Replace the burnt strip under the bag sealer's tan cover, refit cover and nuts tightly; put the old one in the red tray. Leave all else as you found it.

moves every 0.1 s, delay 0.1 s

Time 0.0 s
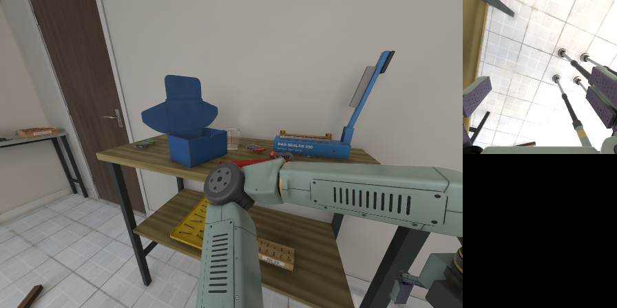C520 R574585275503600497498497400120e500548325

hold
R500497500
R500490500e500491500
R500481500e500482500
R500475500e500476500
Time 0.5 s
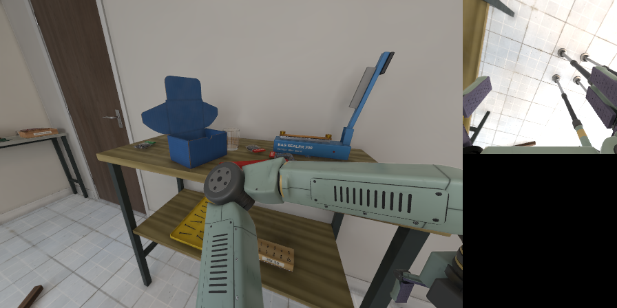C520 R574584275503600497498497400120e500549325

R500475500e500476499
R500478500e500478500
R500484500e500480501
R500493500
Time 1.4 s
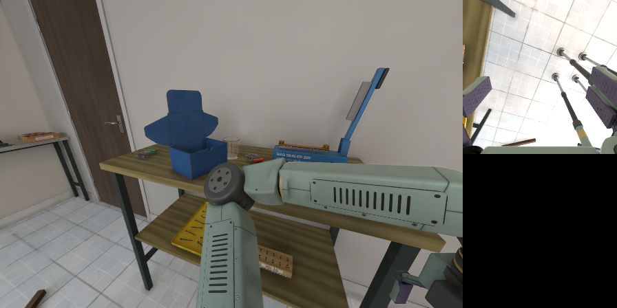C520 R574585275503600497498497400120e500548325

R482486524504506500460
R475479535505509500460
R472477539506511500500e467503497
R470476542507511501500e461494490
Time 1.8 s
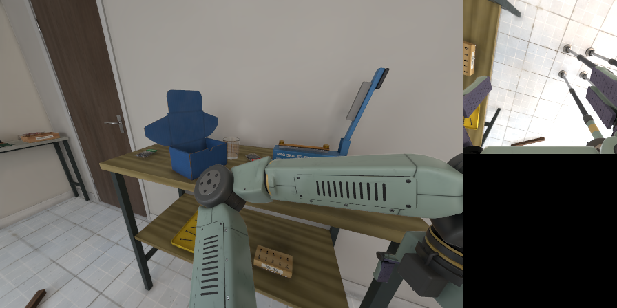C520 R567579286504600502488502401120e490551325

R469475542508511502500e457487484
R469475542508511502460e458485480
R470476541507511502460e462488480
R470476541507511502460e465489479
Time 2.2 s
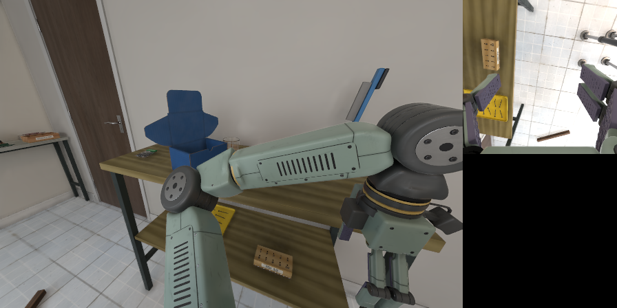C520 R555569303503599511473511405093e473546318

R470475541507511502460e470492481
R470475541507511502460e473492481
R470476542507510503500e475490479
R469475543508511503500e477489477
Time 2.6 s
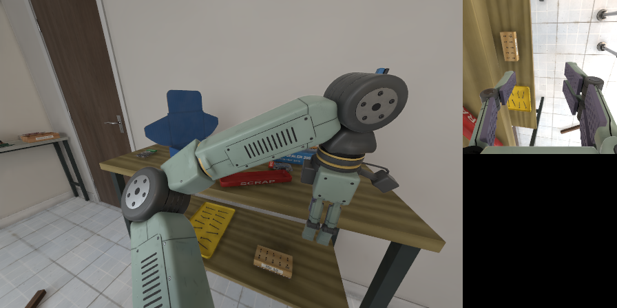C520 R542559320503598519457519412056e461543310

R470476541508511503500e481491480
R470475541507511503500e485492483
R470476541507510504500e489493486
R470476542508510504500e492495489
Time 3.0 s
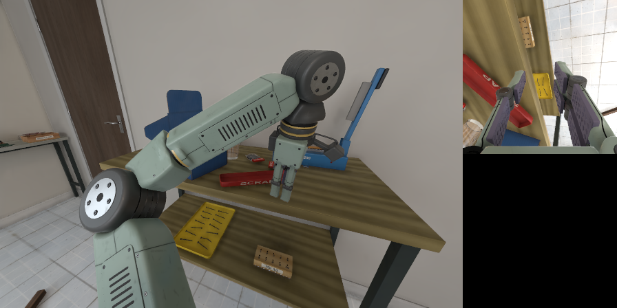C520 R530548337503596528443525421039e454540303

R470476542508510504500e495496493
R471476542507510504500e498497496
R471476541507510504500
R474479537507509504500
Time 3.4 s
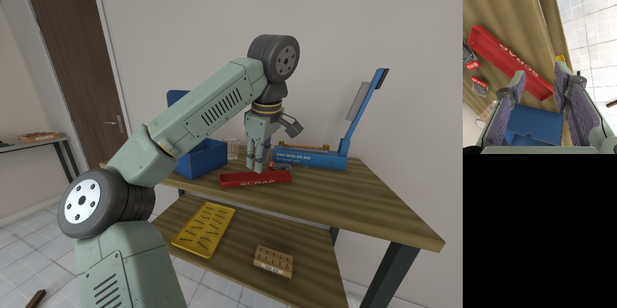C520 R519540352503594535433528431039e453539302

R479482530506507504500
R488489519504504503500
R496496507
hold
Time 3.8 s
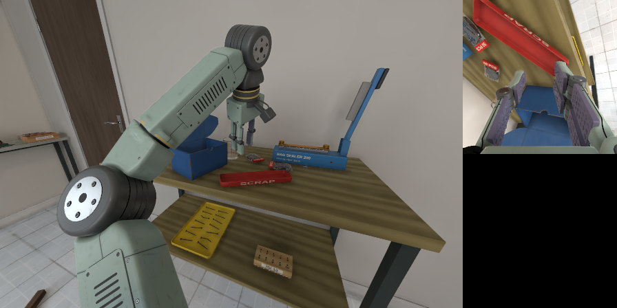C520 R510532364502591541425529441039e454538301

R501500500
hold
B505497500
B514490499
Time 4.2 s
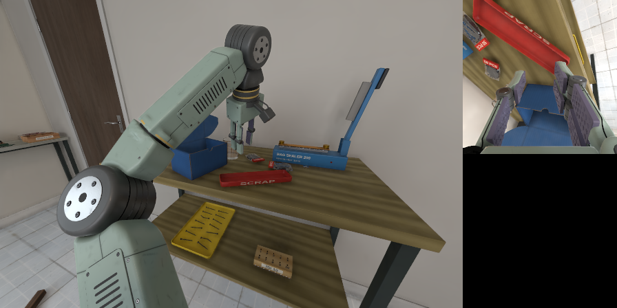C520 R510532365502591542425529441039e454538301

B526483498
B536476497
B544471496
B550466496
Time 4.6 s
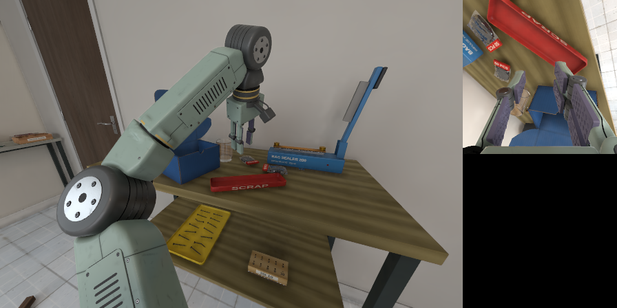C520 R510532365502591542425529441039e454538301

B554463496
B556462496
B557462495
B555463495
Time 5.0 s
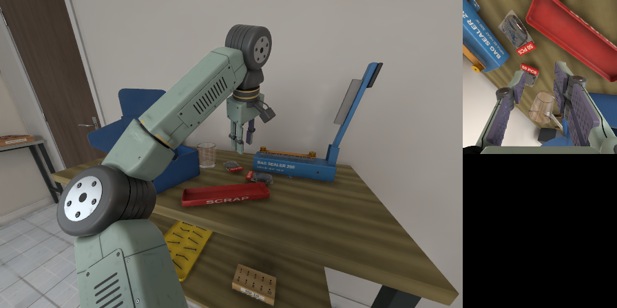C520 R510532365502591542425529441039e451538299

B550467496
B544471497
B536476497
B526482498
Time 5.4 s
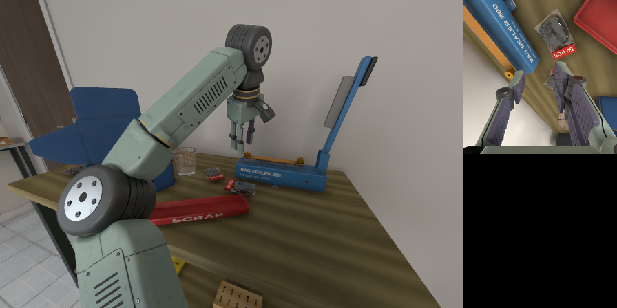C520 R510532364502591542425529441039e453538301

B515489499
hold
hold
hold
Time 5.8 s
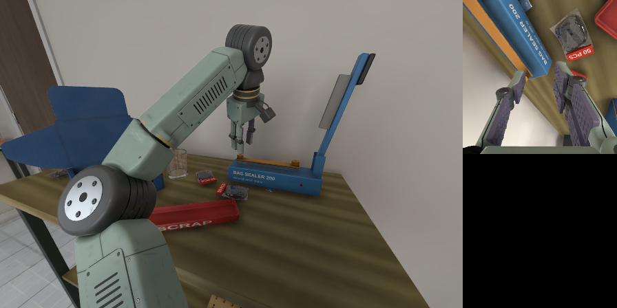C520 R510532364502591542425529441039e454538301

hold
hold
hold
hold
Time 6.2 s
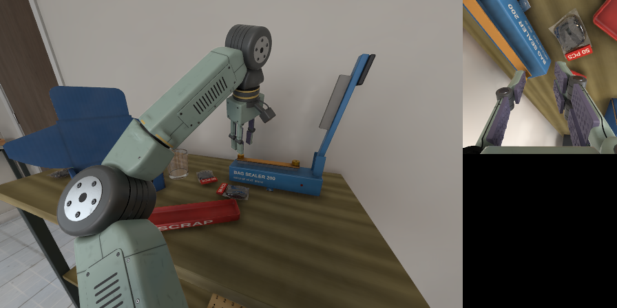C520 R510532365502591542425529441039e454538301

R500503508498505502500
R500507516496511503500
R500509521494514504500
R500510522494515504500
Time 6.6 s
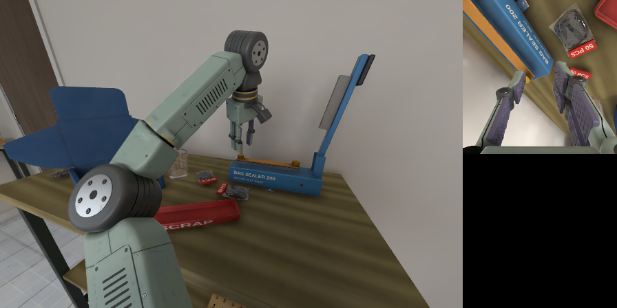C520 R510534370504593537417523449039e457539304

R501509523494516505500
R500510524495516504500
R500509523495515503500e517498509
R500509523495516503500e519496508
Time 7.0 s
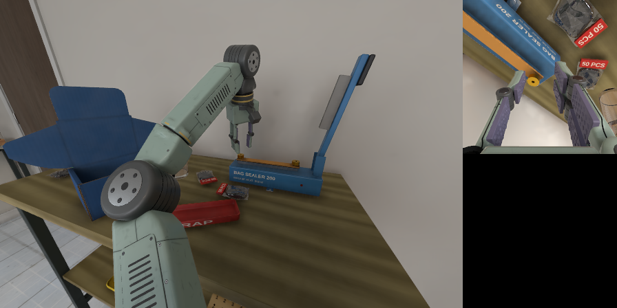C520 R510538379506596528406515468039e464539310

R501508523495516503500e522495508
R501509523495516503500e524496510
R500509522495515502500e526496509
R500508519496513501500e525496507
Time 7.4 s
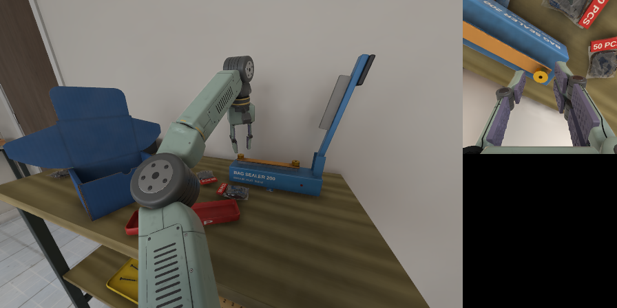C520 R510542389508598518401510489039e474537314

R500504511498508501500
hold
hold
R500500500501500500500
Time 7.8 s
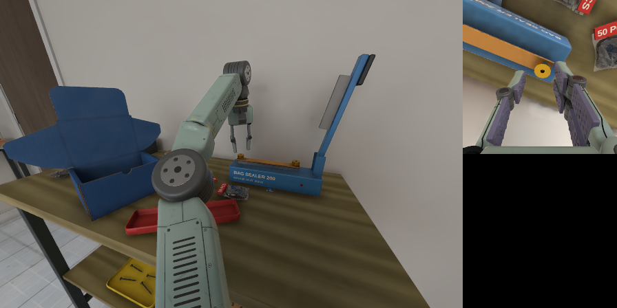C520 R510543392508599515400509496039e479537315

hold
hold
R499507503498494500500
R499514505495488500500e506502503
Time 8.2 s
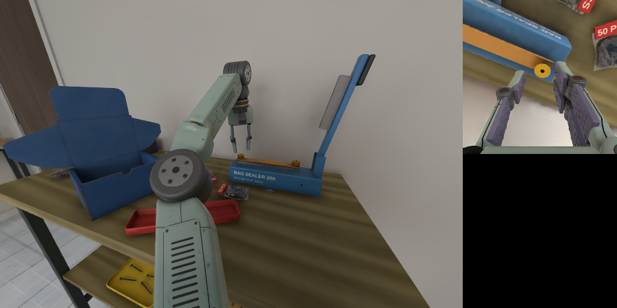C520 R510544392508599515401509494039e479537315

R499518505494489500500e507502504
R500516502494495501500e507501502
R500510500
hold
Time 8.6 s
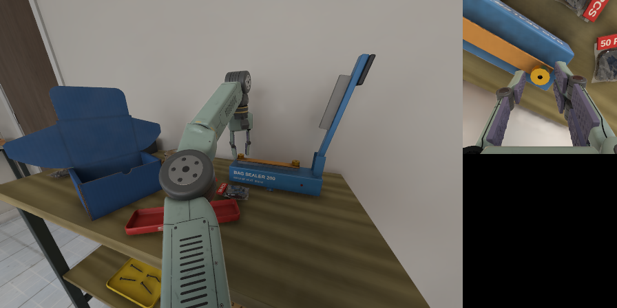C520 R510550393506600508402507483039e481538316

R500500500
R500500500500500500477
hold
hold
hold
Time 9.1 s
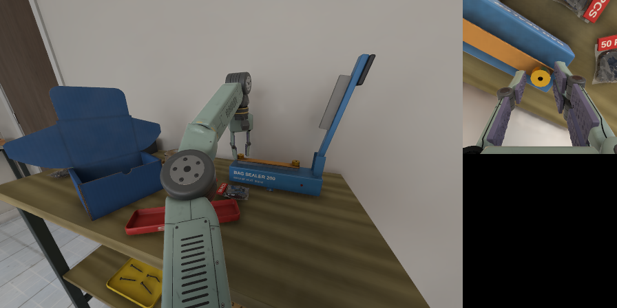C520 R510550393506600508402507483031e481538316

R500500500
hold
hold
hold
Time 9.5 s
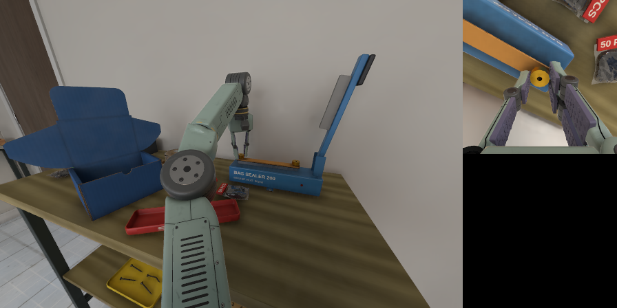C520 R510550393505600508402507483025e481538316

R501500500500496500500
R501500501499477498500
R501500501497456496500
R501500501497444495500
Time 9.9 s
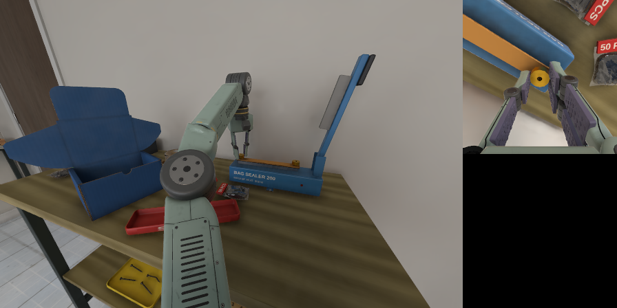C520 R510550393505600508404507472025e481537316

R501500501497441495500
R501500501498441495500
R501500501498441494500
R501500501498442494500
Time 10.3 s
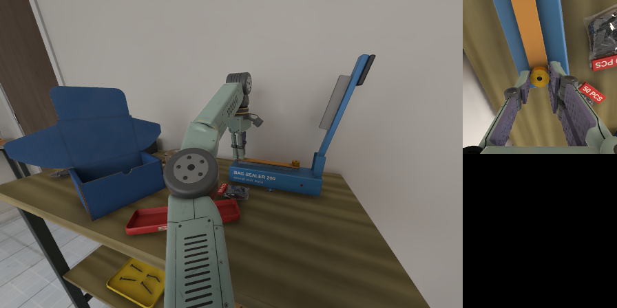C520 R510550393504600508464509407025e482536315

R500500502497442495500
R500500502497442495500e502502502
R500499502497442495500
R500499502498442495500
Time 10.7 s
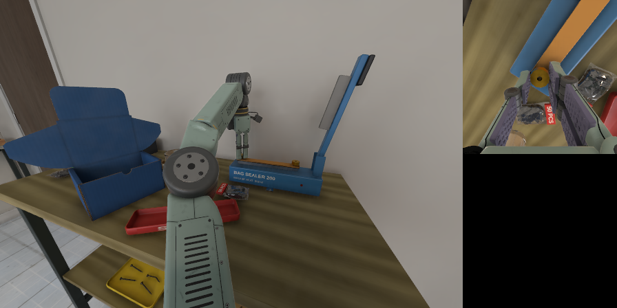C520 R510550393505600507544504410024e482536316

R500499502498442495500
R500499502498441495500e498501501
R500499502497442494500
R500500502497441494500
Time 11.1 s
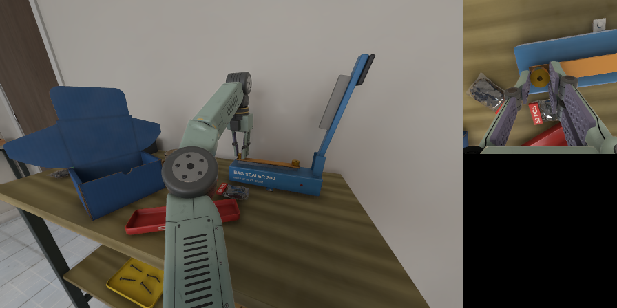C520 R510550393504600508596498471024e482536316

R500500502498441494500
R500500501498441494500e496501500
R500500501498441494500
R500500501497441494500
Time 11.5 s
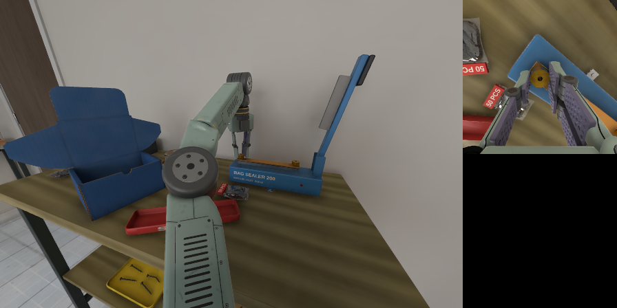C520 R510550393504600508591493541024e482536315

R500500501498441494500e498501500
R500500501498443494500
R500500501498442494500
R500500501497443495500e498501501
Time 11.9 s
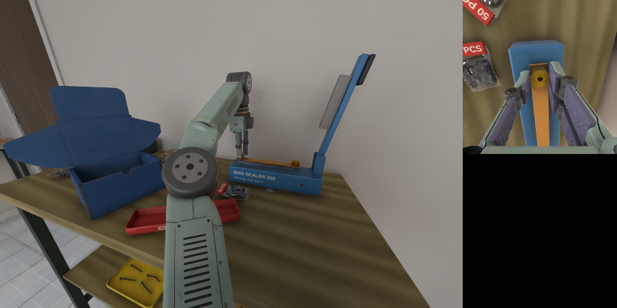C520 R510550393505600508521491597024e482536315

R500500501497441495500
R500500501497441495500
R500500501497446495510e502501500
R500500501498460497500
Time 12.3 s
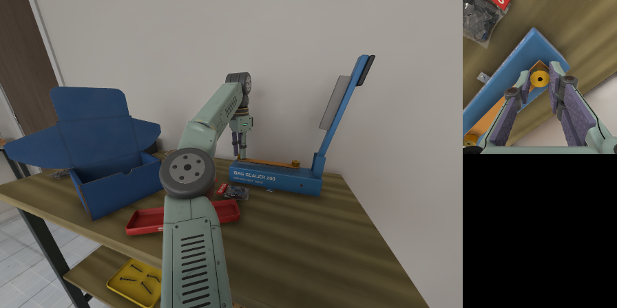C520 R510550393505600508442496581024e481536315

R500500501499479498500
R500499500499492499500
hold
R501500500500500500500
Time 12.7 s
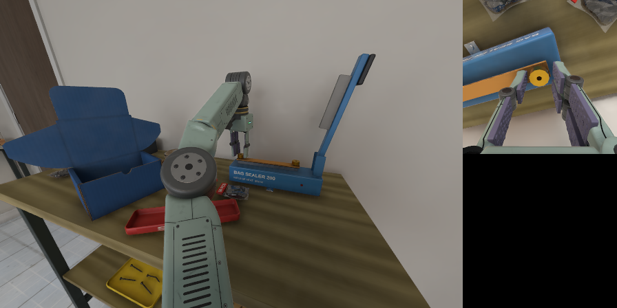C520 R510550393506600508421500562034e482536315

R500501500
hold
hold
hold
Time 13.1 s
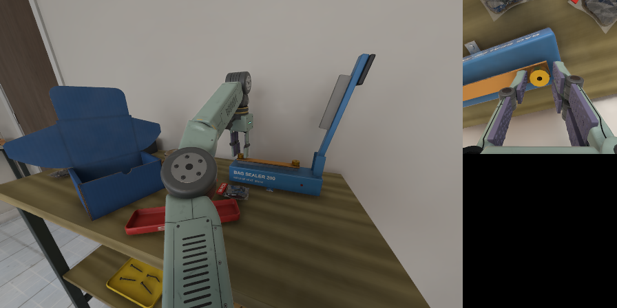C520 R510550393506599508421499562034e481536315

R500500500501523502500
R500500500503546504500
R500500500503557505500
R500501500503558505500
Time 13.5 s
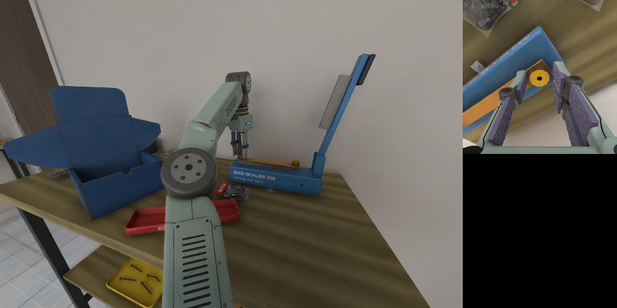C520 R510550393505600508462494592034e481537316

R500500499503558505500
R499500499504559505500
R499500500504558505500
R500501500503558505500
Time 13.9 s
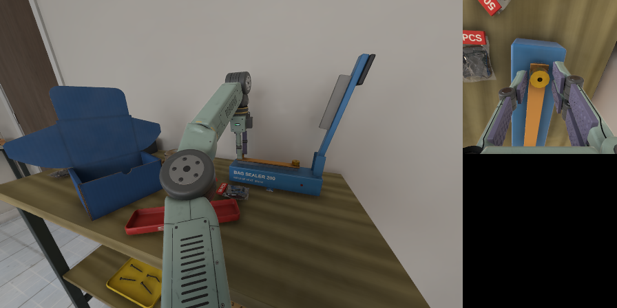C520 R510550393506599509542490590034e481538316

R501501500503558505500
R500501500503557505500e499499499
R500500500503558505500
R500500500503558505500
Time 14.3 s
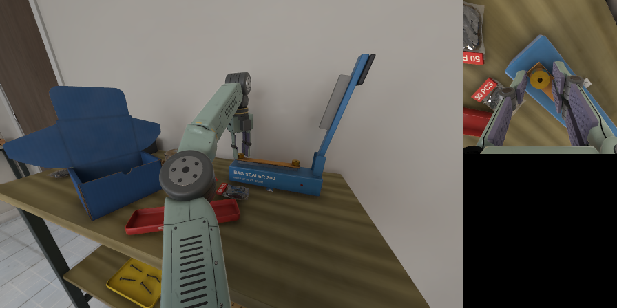C520 R510551393505600508592492539034e481538316

R500501501503558504500
R500501501504558504500e498499500
R500500500504559505500
R500499500504557505500
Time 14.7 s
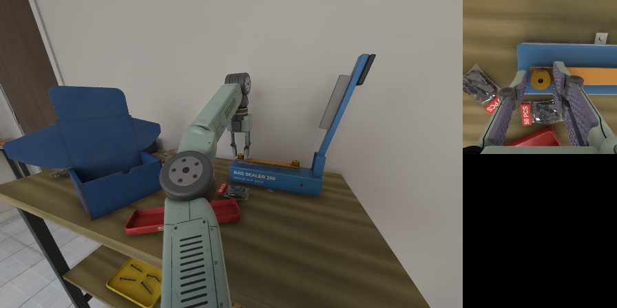C520 R510551393506599508591498459034e481538316

R500500500503558505500
R501501501503558505500e501498499
R501501500503557505500
R500500500503557505500
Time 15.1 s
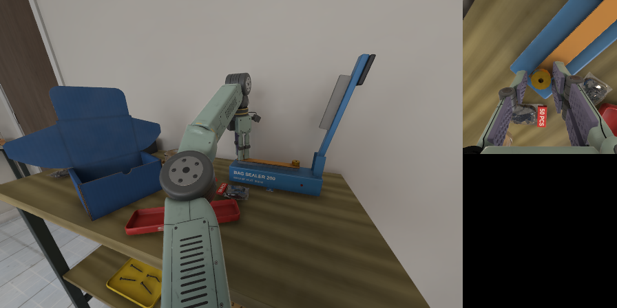C520 R510551393506599508531506405034e481538316

R500500500503559505500
R500501500503558504500
R501500499503558504500e499499498
R500500500503555505482
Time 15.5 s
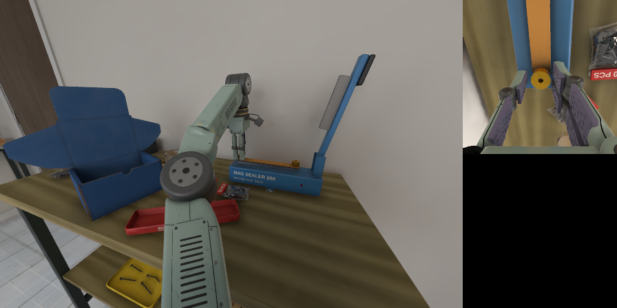C520 R510551393506600508451510413034e481539317

R500499500503540504500
hold
R499501500499485498500
R501500501498458496500
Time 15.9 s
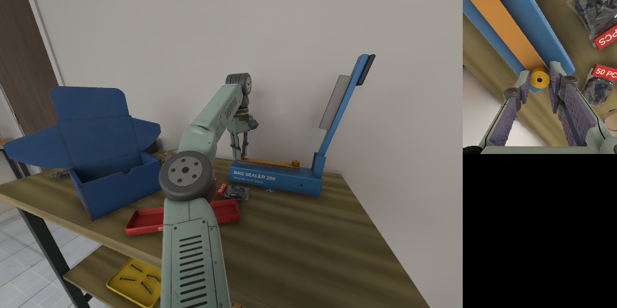C520 R510551393505600508423509437025e480538316

R501500501497444495500
R501500501497442495500
R501500501497441494500
R501500501497442495500
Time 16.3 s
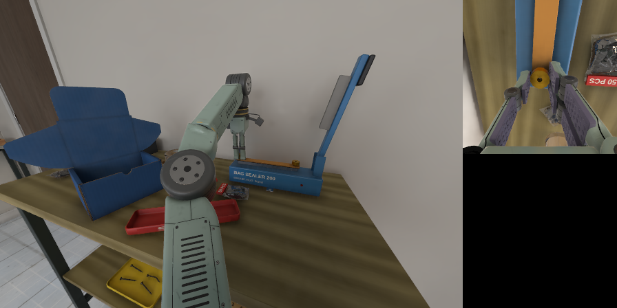C520 R510551393505600508493508401024e481537316

R501500501497442495500
R501500501497441495500
R501499501498442495500
R501499501498442495500
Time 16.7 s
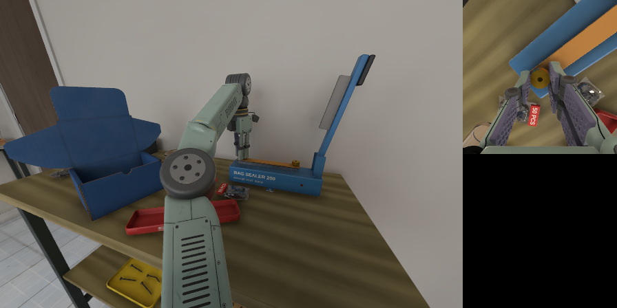C520 R510551393505600508568502426024e481536315

R501499501497440494500e499501501
R501499501497441494500
R501499501497441494500
R501499501498441494500e500501500
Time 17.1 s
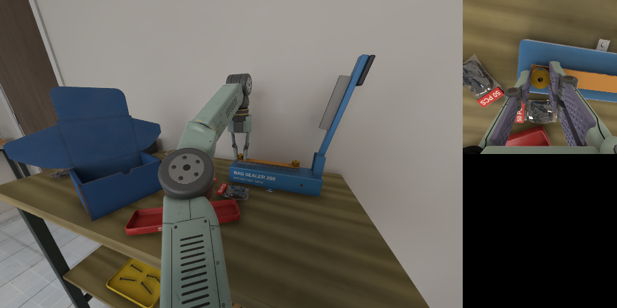C520 R510551393504600508600496501024e481536315

R500499501498441493500
R500498501498441493500
R500498501498442493500e498501501
R500498501498441493500
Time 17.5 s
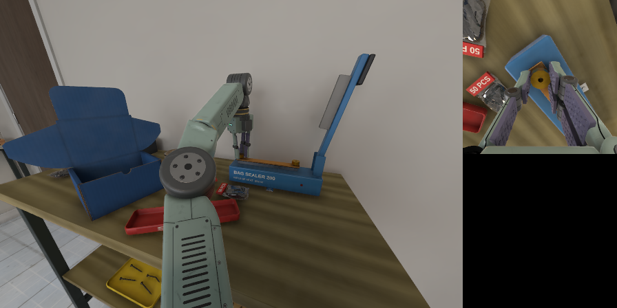C520 R510551393504600507574492567024e481536315

R500498501498442494500
R500498501498441494500e498500500
R500498501498441495500
R500498501497440494500
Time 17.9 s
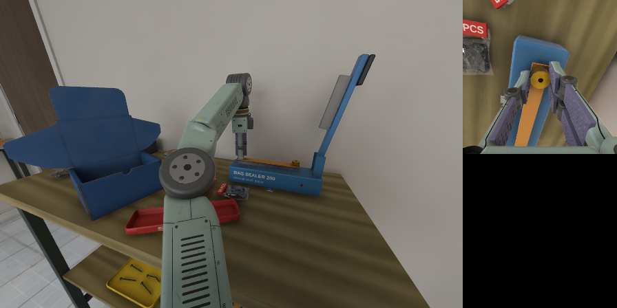C520 R510551393505600508490493599024e480536315

R500498501497442495500e502500499
R500498501497444495510
R500498500498460496500
R500498500499478497500
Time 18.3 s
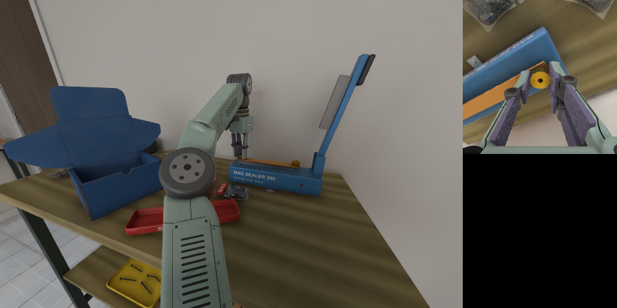C520 R510551393505600508426498567029e481536315

R499500500499492499500
hold
hold
hold
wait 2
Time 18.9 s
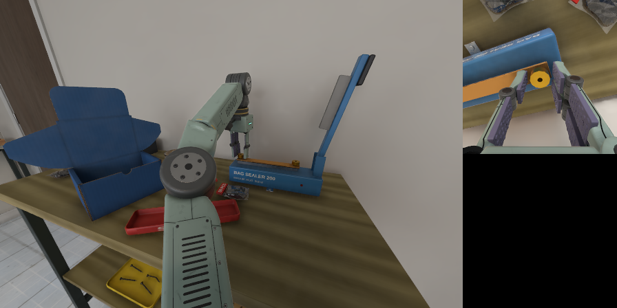C520 R510551393506600508422499562034e481536315

R500500500502523502500
R500500500503546504500
R500500500503556505500
R500500500503558505500
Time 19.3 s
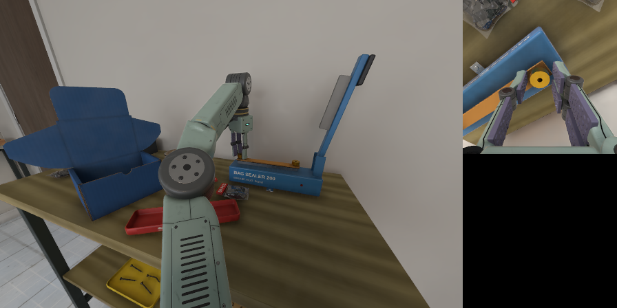C520 R510551393505600508452495588034e481536315

R500500500503559505500
R499500500503558504500
R500500500503558504500
R500500500504559505500
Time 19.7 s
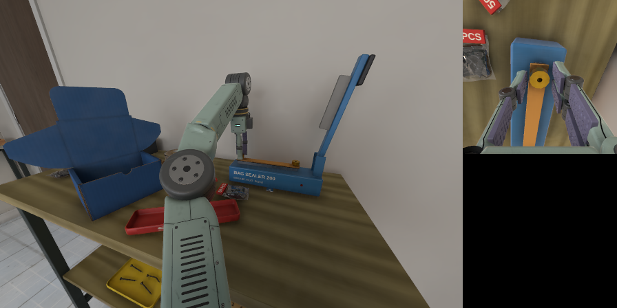C520 R510551393506600508542490590034e481538316

R500500500504559505500
R500500500504559505500
R499500500503558505500
R500500500503558505500e502498499
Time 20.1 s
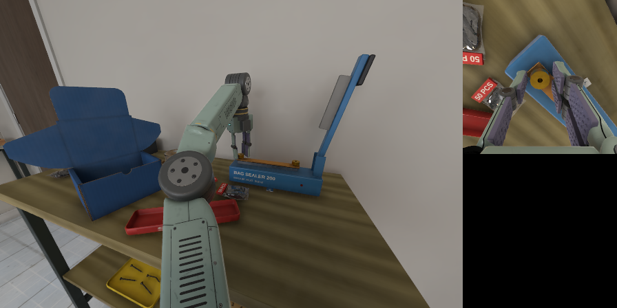C520 R510551393506599508592491539034e480538316

R500500501503558505500
R500500501504559505500
R500500500503557504500
R500500500503559505500e500498499
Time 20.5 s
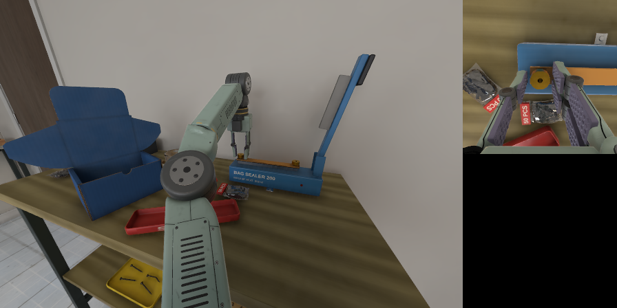C520 R510551393506600508586499449034e481538317

R501500500503558505500
R500500500504558505500
R500500500503557504500
R500500500503558504500e501499499
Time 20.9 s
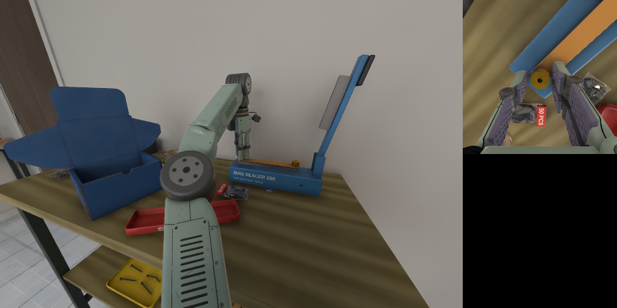C520 R510551393505600508522507403034e481538317

R501500500503559505500
R500500500504558505500
R500500500503558505500
R500500500503555504482e500499499
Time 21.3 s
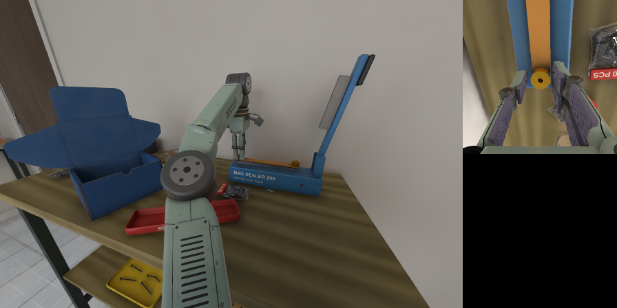C520 R510551393505600508442510419034e481538317

R501500500502539503500
hold
R500500500499485499500
R500500501498458496500
